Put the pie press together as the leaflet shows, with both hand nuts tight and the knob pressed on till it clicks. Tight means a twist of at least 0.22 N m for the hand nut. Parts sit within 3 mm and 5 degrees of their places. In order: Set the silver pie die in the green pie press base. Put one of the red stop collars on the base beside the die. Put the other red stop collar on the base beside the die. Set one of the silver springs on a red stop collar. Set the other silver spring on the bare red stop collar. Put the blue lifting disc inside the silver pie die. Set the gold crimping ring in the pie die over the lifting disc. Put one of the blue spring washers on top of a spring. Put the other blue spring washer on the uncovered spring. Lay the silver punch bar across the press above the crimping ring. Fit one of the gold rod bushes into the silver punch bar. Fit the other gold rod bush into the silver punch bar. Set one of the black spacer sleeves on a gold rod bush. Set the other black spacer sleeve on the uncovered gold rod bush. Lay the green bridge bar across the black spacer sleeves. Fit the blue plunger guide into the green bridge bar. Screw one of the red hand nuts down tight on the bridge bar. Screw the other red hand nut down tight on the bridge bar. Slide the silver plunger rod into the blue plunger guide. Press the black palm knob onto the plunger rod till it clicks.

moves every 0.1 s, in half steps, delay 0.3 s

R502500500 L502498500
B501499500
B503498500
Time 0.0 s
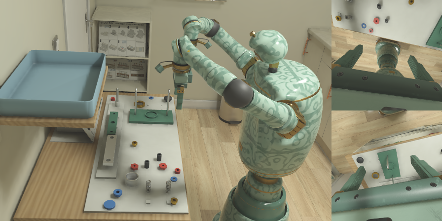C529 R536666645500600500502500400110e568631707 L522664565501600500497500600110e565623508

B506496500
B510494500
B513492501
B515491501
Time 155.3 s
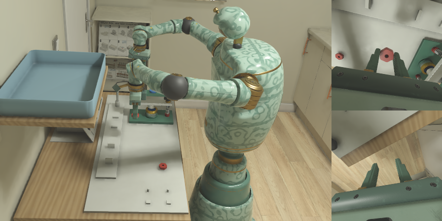C529 R477703721500600501403500523042e543642749 L479701598501600499495501600032e515632537

L495462602500452500500
L495470604502452500500
L495480598502456502500
L493486584500462502500e507524586
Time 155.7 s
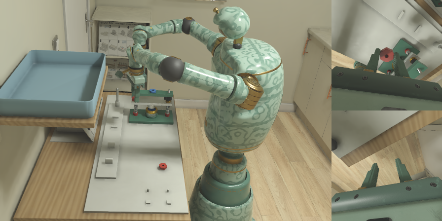C529 R477703721500600501403500523042e543642749 L478692619501600500460501591032e514624558

L495494560500472502500e503532558
L498500538502482502500
L498500516502492502500
hold
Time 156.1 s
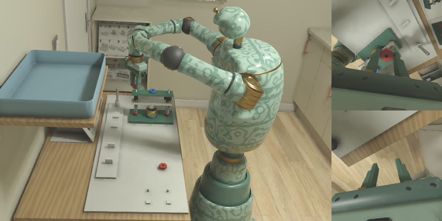C529 R477703721500600501403500523042e543642749 L477687640501600500433501574032e515624579

hold
hold
hold
hold
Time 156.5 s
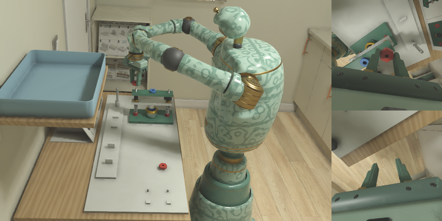C529 R477703721500600501403500523042e543642749 L476687645500600500427500568032e516627584

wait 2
L504504504
L508510508498500500500e498514506
L508518508e496518504
L506522504e494522500
L504520502
L500514500
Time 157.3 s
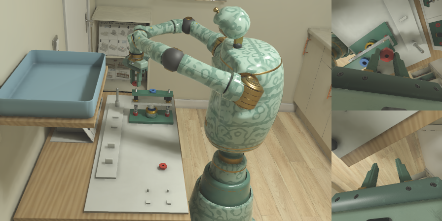C529 R477703721500600501403500523042e543642749 L477688645500600500427500568032e516628584

hold
hold
hold
L502504498
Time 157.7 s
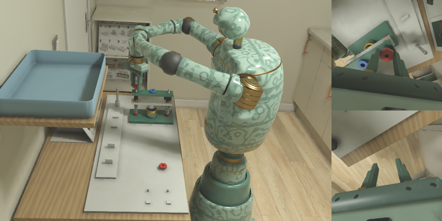C529 R477703721500600501403500523042e543642749 L477692646500600500427501568032e515632585

L502506498
L502508500
L500508500500508500500
L500506500500546500500
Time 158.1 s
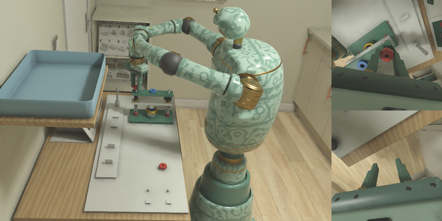C529 R477703721500600501403500523042e543642749 L477693646500600500427501568032e515632584

L500502500500588500500
L500500498500610500500
L500500498500614500500
L500500498500616500500
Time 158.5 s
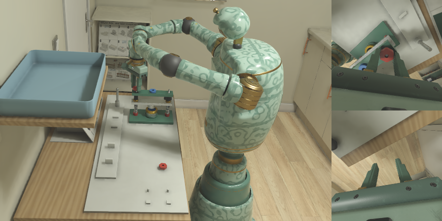C529 R477703721500600501403500523042e543642749 L477694646500600499443501582032e514634584

L500500498500614500500
L500500498500614500500
L500500498500614500500
L500500498500614500500
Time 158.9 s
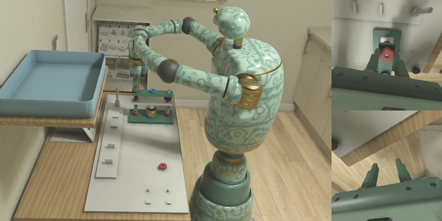C529 R477703721500600501403500523042e543642749 L477694646500600500522500597032e513640583

L500500498500616500500
L500500498500614500500
L498500498500616500500
L498500498498616500500
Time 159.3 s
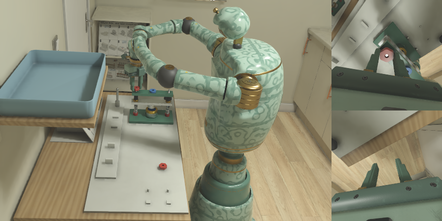C529 R477703721500600501403500523042e543642749 L478694646500600500587500550032e512646583

L498500498498616500500
L498500498500614500500
L498500498500616500500
L498500498498614500500
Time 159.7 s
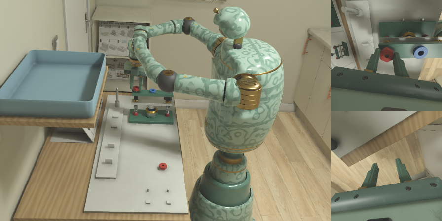C529 R477703721500600501403500523042e543642749 L478694646500600500595500469032e513651584

L498500498498616500500
L498500498498614500500e506508504
L498500498498614500500e504500502
L498500498498614500500e502496500
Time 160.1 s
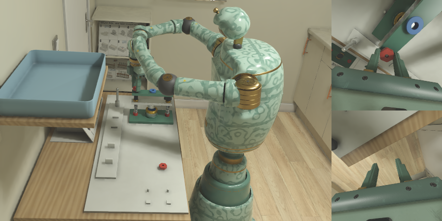C529 R477703721500600501403500523042e543642749 L478694646501600500541500409032e513656586

L498500498498616500500e500494498
L498500498498616502500
R500498500 L498500498500616502500e498500500
L498500498498614502500
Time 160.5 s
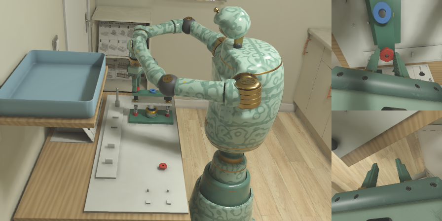C529 R477703721500600501403500523042e543642749 L478694646501600500461500408032e514657586

L498500498498614502500
L498500498500610502500
L498500498500598502500
L498500498498560502500
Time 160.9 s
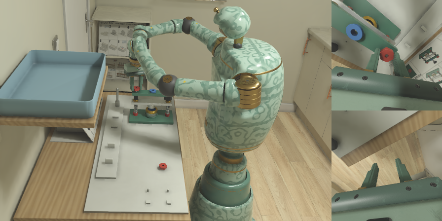C529 R477703721500600501403500523042e543642749 L478694646501600500406500467032e514657587

hold
L498500498500504502500
hold
hold
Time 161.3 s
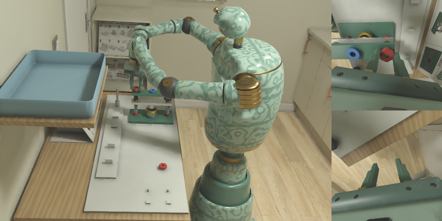C529 R477703721500600501403500523042e543642749 L478694646500600500403501522032e515661588

L498500498500458500514
L500500498500416500511
L502498500500394502500
L504498502500390502500
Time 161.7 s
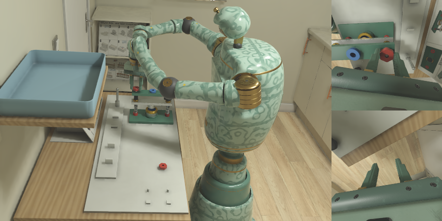C529 R477703721500600501403500523042e543642749 L478694646500600500402501521035e515661588

L502498502500386500500
L500498500500384500500
L502498498502384500500
L502498498502384502500
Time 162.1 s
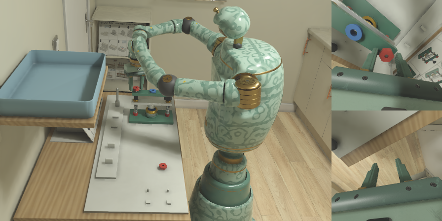C529 R477703721500600501403500523042e543642749 L478695646500600499415500448043e514657586

L502498500500384500500
L502498500500386500500
L502498500500384500500
L502500500500386500500
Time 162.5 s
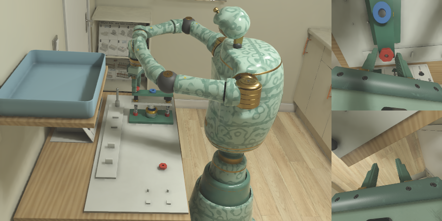C529 R477703721500600501403500523042e543642749 L478695646500600500481500402043e513652584

L502500500502386500500
L502498500502386500500
L502498500500386500500
L500498500500384500500
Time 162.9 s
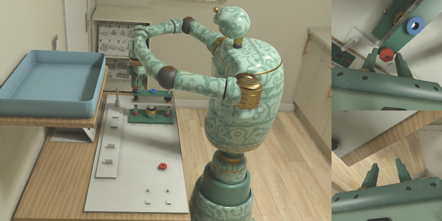C529 R477703721500600501403500523042e543642749 L478695646500600499560499420043e513647584

L502498500500384500500e504466502
L502498498500386500500
L502498498500386500500
L502500500502384500500
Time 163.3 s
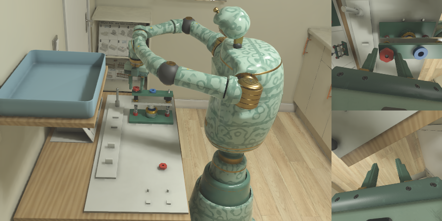C529 R477703721500600501403500523042e543642749 L478695646500600500600500490043e513642583

L502500500500386500500
L500498500500384500500
L500498500500384500500e502496504
L500498500502386500500
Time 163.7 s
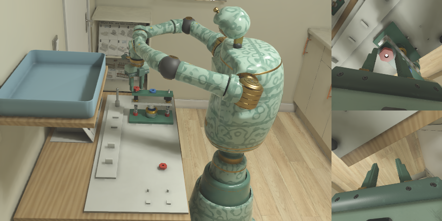C529 R477703721500600501403500523042e543642749 L478695646500600500574500567043e514636583

L502500498502386500500e498502494
L502498498500386502500e498500500
L502500500500386500500
L500498500500392500500
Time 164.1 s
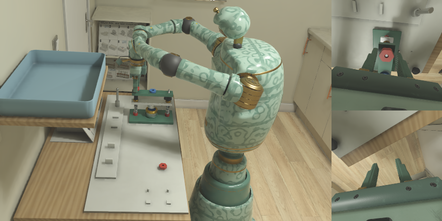C529 R477703721500600501403500523042e543642749 L477694646500600500500500600043e514633584

L500498500500430500500
L502498500500474500500
hold
L500500498500502500479
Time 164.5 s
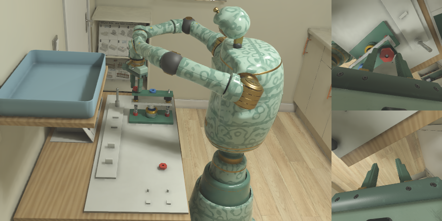C529 R477703721500600501403500523042e543642749 L477694646500600499430500571043e515632585

hold
hold
hold
L502500500500508500500
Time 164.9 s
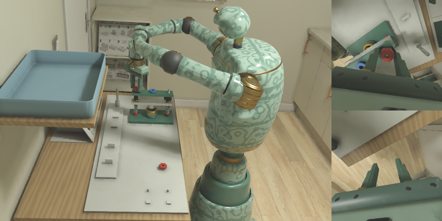C529 R477703721500600501403500523042e543642749 L477694646500600500427500568032e515631585

L502500500500546500500
L502500500500588500500
L502500498500610500500
L502500498500616500500
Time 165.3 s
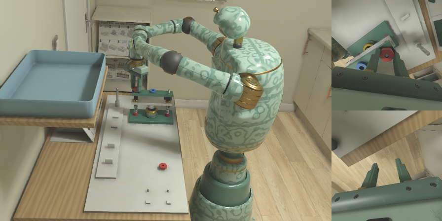C529 R477703721500600501403500523042e543642749 L477694646500600500431501572032e515631585

L502498500500616500500
L502498500500616500500
L500498500500616500500
L500498500500614500500
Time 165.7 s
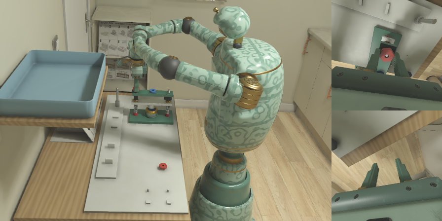C529 R477703721500600501403500523042e543642749 L477695646500600499501501600032e514636583

L500498500500614500500
L500498500500614500500
L500498500500614500500
L500498500500616500500
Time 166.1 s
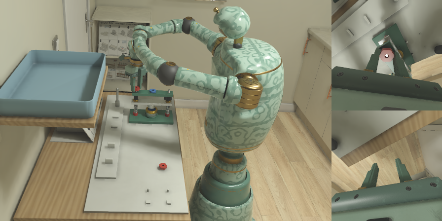C529 R477703721500600501403500523042e543642749 L478695646500600500575500566032e513642583

L500498500500614500500
L500498500498614500500
L500498500498616500500
L500498500500616500500
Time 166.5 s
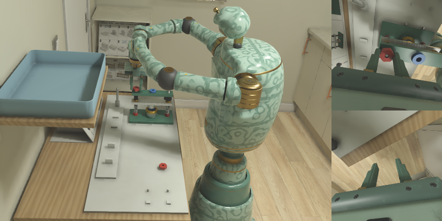C529 R477703721500600501403500523042e543642749 L478695646500600500599500490032e512648583

L500498500500614500500
L500498498498616500500
L500498498498616500500
L500498498498614500500e504510504
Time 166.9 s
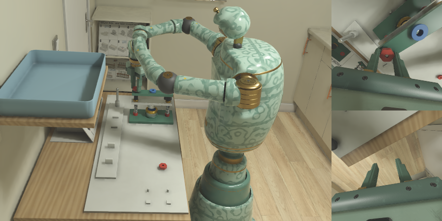C529 R477703721500600501403500523042e543642749 L478695646500600500560500420032e513653584

L500498498498614500500e502502504
L500498498498614500500e500498502
L500498498498614500500e502500500
L500498498498614500500e502500500
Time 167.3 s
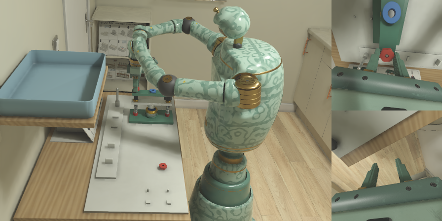C529 R477703721500600501403500523042e543642749 L478695646500600500481500402032e514657586

L500498498498618500500e502496498
L500498498498616500500
L500498498500608500500
L500498498500596502500
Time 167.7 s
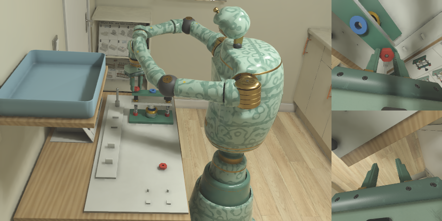C529 R477703721500600501403500523042e543642749 L478695646501600500415500448032e514657586

L500498498500562502500
hold
L500498498500504502500
hold
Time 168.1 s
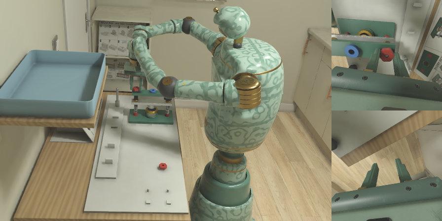C529 R477703721500600501403500523042e543642749 L478695646501600500402501518032e514660587

L500498498500500502515
L500498498500500502511
hold
hold
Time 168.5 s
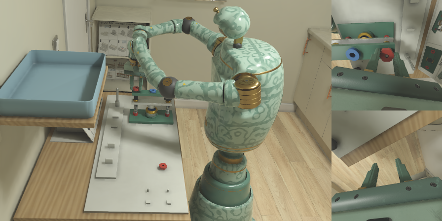C529 R477703721500600501403500523042e543642749 L478695646501600500403501523032e515660588

L502500500500494500500
L500500500500474500500
L500500500500450500500
L502500500500420500500
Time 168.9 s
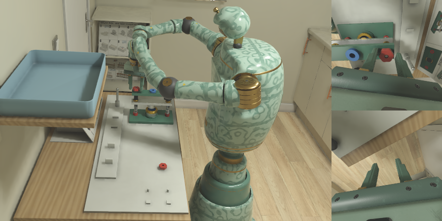C529 R477703721500600501403500523042e543642749 L478695646500600500403500523043e515660587

L502498500500396500500
L502498500500386500500
L500498498502392500500
L502498498502432500500
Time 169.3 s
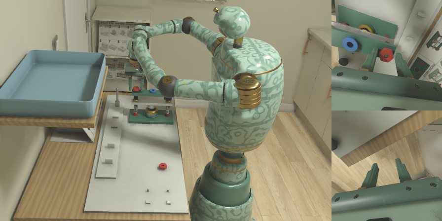C529 R477703721500600501403500523042e543642749 L478695646500600499402500480043e514658587

L502498500500474500500
L502500500500496500500
L502498500500500500479
hold
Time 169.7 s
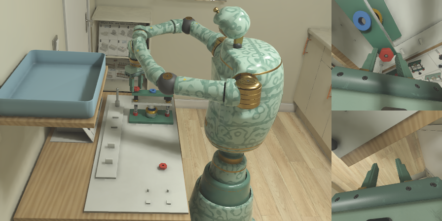C529 R477703721500600501403500523042e543642749 L478695646500600500432500427043e513654585

hold
hold
L500498498500508500500
L500498498500546500500
L500498498500586500500
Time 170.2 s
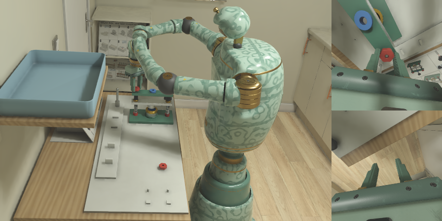C529 R477703721500600501403500523042e543642749 L478695646500600500432500426032e513654585

L500498498500594500500
L500498498500580500500
L500498498500548500500
L500498498500518500500
